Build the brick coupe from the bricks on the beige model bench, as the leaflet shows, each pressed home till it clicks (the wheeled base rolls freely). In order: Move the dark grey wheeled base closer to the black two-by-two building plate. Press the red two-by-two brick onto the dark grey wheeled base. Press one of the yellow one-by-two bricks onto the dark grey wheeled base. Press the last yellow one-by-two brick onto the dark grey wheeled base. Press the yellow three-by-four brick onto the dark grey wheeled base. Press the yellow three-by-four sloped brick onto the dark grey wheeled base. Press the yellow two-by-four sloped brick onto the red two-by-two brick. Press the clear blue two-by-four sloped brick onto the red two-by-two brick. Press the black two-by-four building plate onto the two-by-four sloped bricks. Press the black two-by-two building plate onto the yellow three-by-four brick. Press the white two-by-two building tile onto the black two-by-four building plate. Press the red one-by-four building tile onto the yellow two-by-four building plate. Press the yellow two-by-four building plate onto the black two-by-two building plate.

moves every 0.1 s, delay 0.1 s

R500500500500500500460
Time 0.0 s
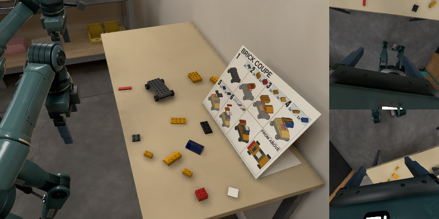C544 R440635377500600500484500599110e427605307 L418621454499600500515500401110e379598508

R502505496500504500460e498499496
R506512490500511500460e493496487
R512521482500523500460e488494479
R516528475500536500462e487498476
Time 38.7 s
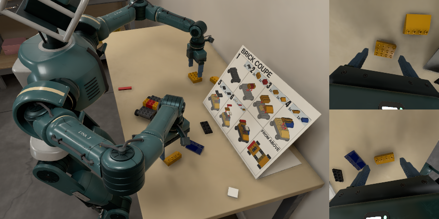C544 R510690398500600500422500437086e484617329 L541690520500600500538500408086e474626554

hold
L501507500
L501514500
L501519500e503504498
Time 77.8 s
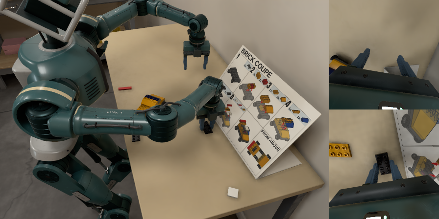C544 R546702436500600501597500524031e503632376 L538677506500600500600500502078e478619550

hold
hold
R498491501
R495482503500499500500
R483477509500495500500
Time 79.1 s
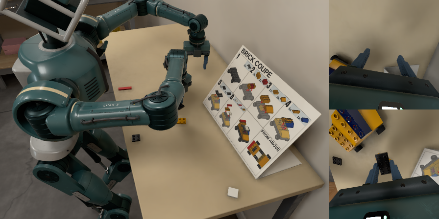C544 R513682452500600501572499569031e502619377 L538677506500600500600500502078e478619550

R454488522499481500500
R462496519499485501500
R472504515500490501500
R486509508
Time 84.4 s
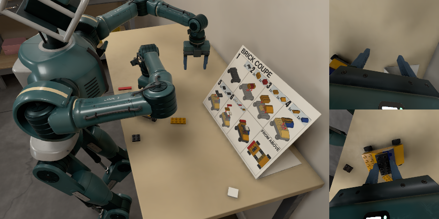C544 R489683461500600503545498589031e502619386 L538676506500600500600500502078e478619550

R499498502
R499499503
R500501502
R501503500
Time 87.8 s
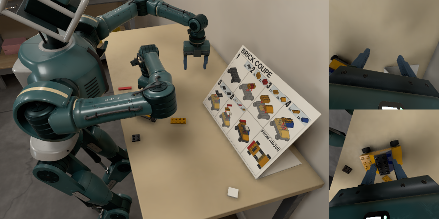C544 R489684462499600503545498589046e502620387 L538676506500600500600500502078e478619550

R501488500500515500500
R501493500500529500500
R501495500500537500500
R500496500500540500500
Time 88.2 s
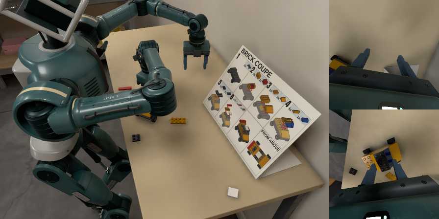C544 R489680462500600503564498577046e501617387 L538676506500600500600500502078e478619550

R500497500499541500500
R500497500499542501500
R500497500500542501500
R500497500500542501500
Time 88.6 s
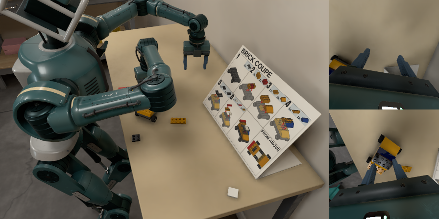C544 R489678462501600501594499533046e501614388 L538676506500600500600500502078e478619550

R500496500500541500500e498490501
R500496501500539500490e498490501
R500501501500526501500e499496502
R501506500500512501500
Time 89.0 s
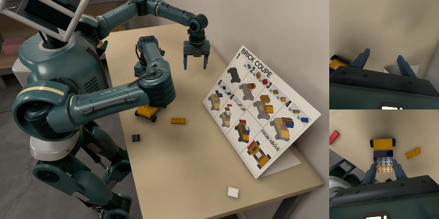C544 R489676462500600501593500464042e500610388 L538676506500600500600500502078e478619550

R501506500
hold
hold
hold
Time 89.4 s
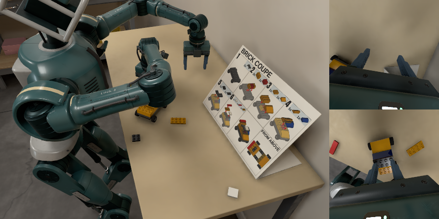C544 R490678462500600500589500455036e500611389 L538676506500600500600500502078e478619550

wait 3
R500504500
R500508500500500499500
R500509501
R500508500
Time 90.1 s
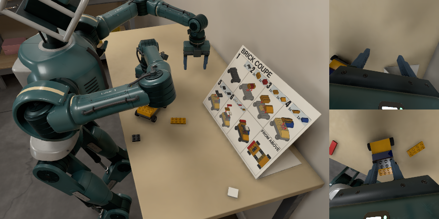C544 R490680462500600500589500455036e500611389 L538676506500600500600500502078e478619550

R500507500
R500506500
R500506500
R500509499
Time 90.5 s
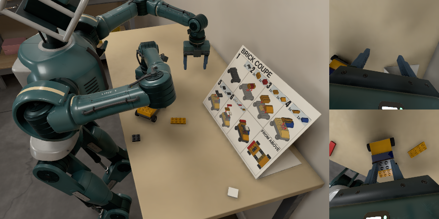C544 R490682463500600501589500455036e500612389 L538676506500600500600500502078e478619550

R500511499
R500513499
R500515499
R500517499
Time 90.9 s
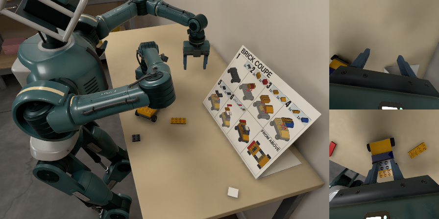C544 R490682463501600501589500455036e501613389 L538676506500600500600500502078e478619550

R499517498
R499516498
R499508498
R499499498
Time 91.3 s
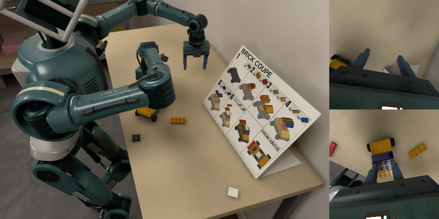C544 R490682463501600502589500455036e501613389 L538676505500600500600500502078e478619550

R499492499
R500486500
R500489500
hold
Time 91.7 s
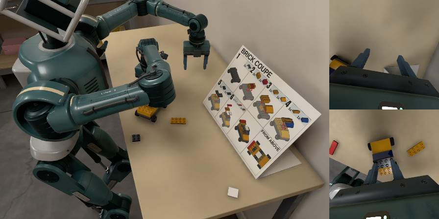C544 R489678463501600501589500455036e500611389 L538676506500600500600500502078e478619550

hold
hold
R497497493500500500518
R493496484500498500500
R488504470500491500500
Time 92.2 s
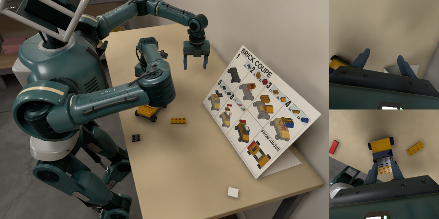C544 R489677461500600500589500455038e500610388 L538676506500600500600500502078e478619550

R484513458499483500500
R481519451499477500500
R480521450499474500500
R480521452499475500500
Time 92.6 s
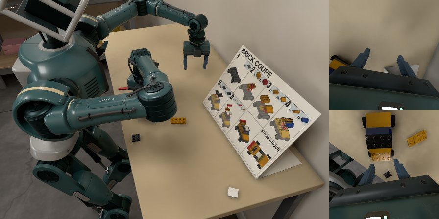C544 R483682444501600500597499477054e501611373 L538676506500600500600500502078e478619550

R482520455499478501500e493507460
R487515466500485501500e492504470
R491510478500492500500
R495505489499497500500
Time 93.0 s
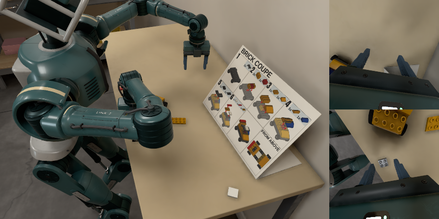C544 R475690426500600501600500508054e498615356 L538676506500600500600500502078e478619550

hold
hold
hold
hold
R501509499500499500500
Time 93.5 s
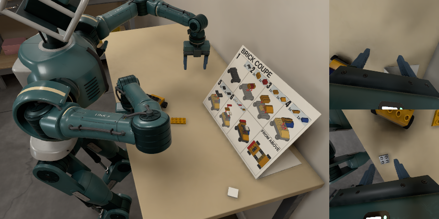C544 R474691423500600500599500511054e498615354 L538676506500600500600500502078e478619550

R501519498
R501524497500499501500
R500525496
R501519497
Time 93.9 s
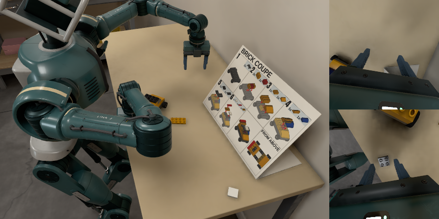C544 R474696422500600500599500512054e498620354 L538676506500600500600500502078e478619550

R501512499500500500500
hold
hold
hold
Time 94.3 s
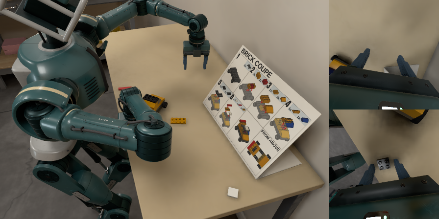C544 R474702421499600500599501513054e498623354 L538676506500600500600500502078e478619550

hold
R501500500
R501494500500500500462
R500493500
hold
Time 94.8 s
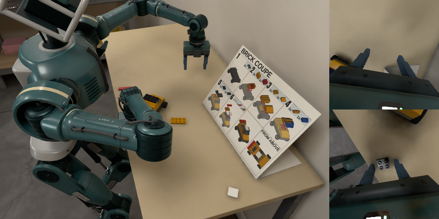C544 R475701421499600500599501513050e498622354 L538677506500600500600500502078e478619550

hold
hold
hold
hold
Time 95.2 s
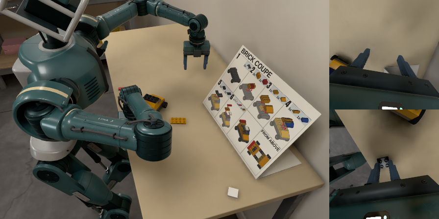C544 R475700421499600500599501513025e498622354 L538676506500600500600500502078e478619550

hold
R501491499500497500500
R502482499500493500500
R504480499500479500500
R504483499500465500500e496485497
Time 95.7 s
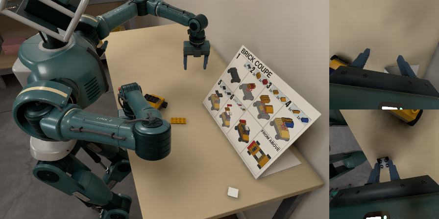C544 R475696421499600500598501518024e497619352 L538676506500600500600500502078e478619550

R504485498499458500500e497487496
R504486499499457500500e497490498
R504488499500456500500e497493496
R504489499500456500500e497493496
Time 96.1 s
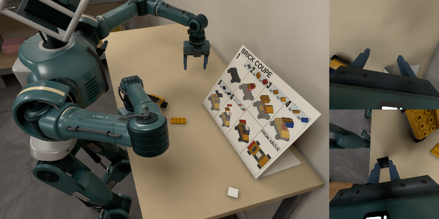C544 R477690421499600500578501563024e496614351 L538676506500600500600500502078e478619550

R503488499500457500500
R503488499499457500500
R504489498499457500500
R504489498500457500500
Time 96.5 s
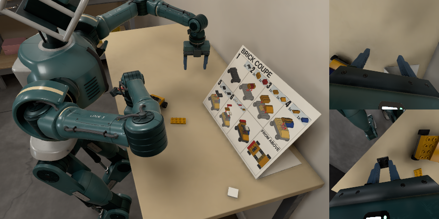C544 R478685420500600500523500597024e495611349 L538677506500600500600500502078e478619550

R504487499500456500500
R504486499500457500500e496495496
R505486499500462500500e496494495
R504487498500468500500
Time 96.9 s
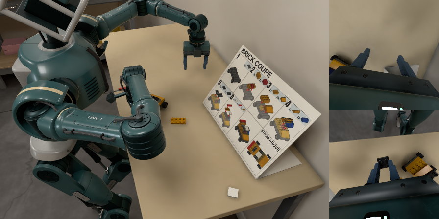C544 R480679420500600500458500591024e493610347 L538677506500600500600500502078e478619550

R502492499500481500500
R501498500
hold
hold
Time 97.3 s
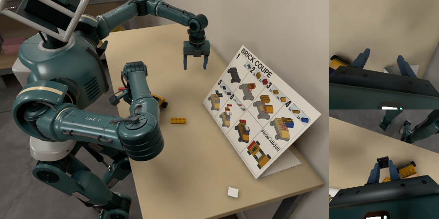C544 R482675419500600500428500569024e492609345 L538676506500600500600500502078e478619550

hold
hold
B499501505
R500500500500499500500 B497505518
B495510535
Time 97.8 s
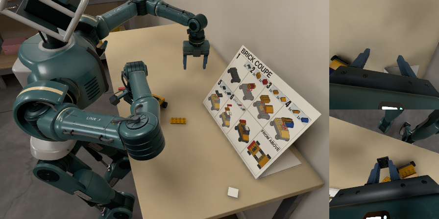C544 R482675420500600501427499568024e493609346 L537676507500600500600500503078e477619551

B493515550
B491518559
B491518561
B491516557
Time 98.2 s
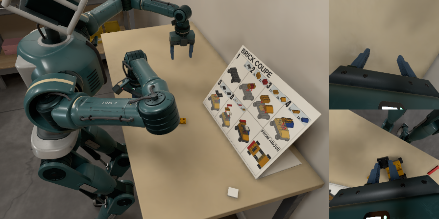C544 R480675438500600500417500555024e502609364 L521677533500600500598500519078e458619564

B493513547
B496509531
B499504513
hold
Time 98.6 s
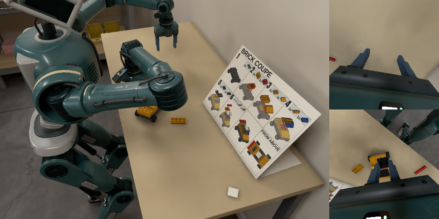C544 R476675452500600500411500545024e508609383 L505677551500600500595500531078e436619575

hold
hold
hold
hold
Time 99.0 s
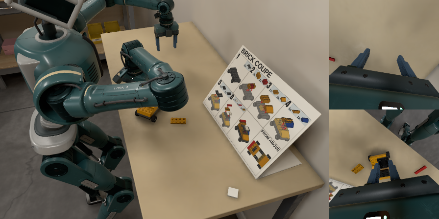C544 R476675451500600500411500545024e508609383 L506677550500600500595500530078e436619576

hold
R506503499
R513507499
R517512499
R516515499
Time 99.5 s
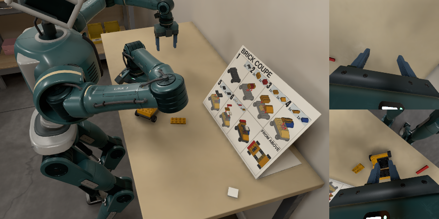C544 R479676451500600500411500545024e508611382 L506677550500600500595500530078e435619576

R510514499500501499500
R503510499
R500505500
hold
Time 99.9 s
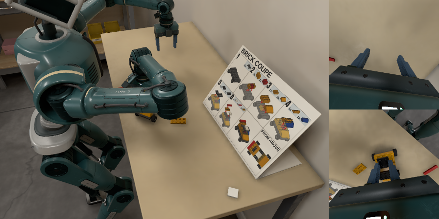C544 R483682451500600500411500546024e509614381 L506677550500600500595500530078e435619576

hold
R500500500
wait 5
R499505499500500501500
R497510498
R499509500
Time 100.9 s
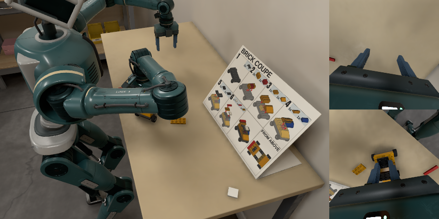C544 R483683451500600500411500546024e509615381 L506677550500600500595500530078e435619576

R501506502
R502504502
R502504502
R501503501
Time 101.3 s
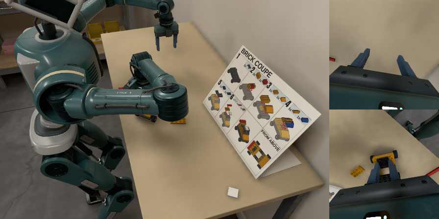C544 R483686451499600500411499546024e509617381 L506677550500600500595500530078e435619576

R500503500
R499506499
R499508499499501500500
R500508499
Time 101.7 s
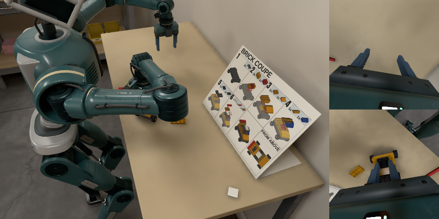C544 R483687451499600501411499546024e509618382 L506676550500600500595500530078e435619576

R500508500
R500509499
hold
hold
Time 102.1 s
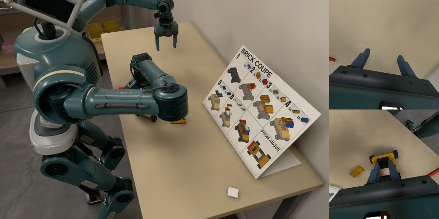C544 R484688452500600501411500546025e510618382 L506676550500600500595500530078e435619576

hold
R499503498
R499499498499500501515
R500498499
hold
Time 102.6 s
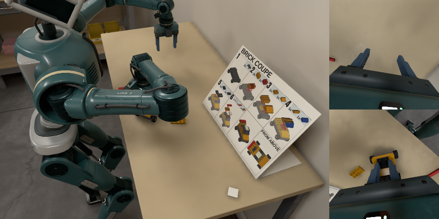C544 R483688451499600500411500546027e509618382 L506677550500600500595500530078e435619576

hold
hold
hold
R503493496500501500500
R509487489500505500515
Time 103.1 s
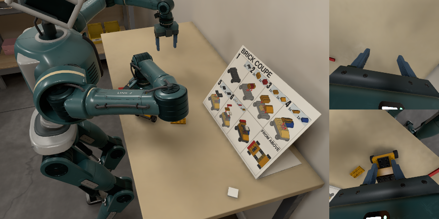C544 R483687451499600500411499546039e509618382 L506676550500600500595500530078e435619576

R519484477501519500500e489491466
R527484466500532500500e483490455
R531486462500540500500e480494455
R529488465500544500500
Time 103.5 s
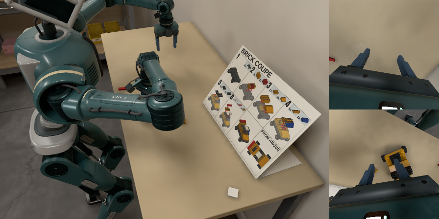C544 R490682444499600500422499563054e505614369 L506677550500600500595500530078e435619576

R527490467500546500500
R525491469500545500500
R524492471500544500500
R524492472500545500500e484499481
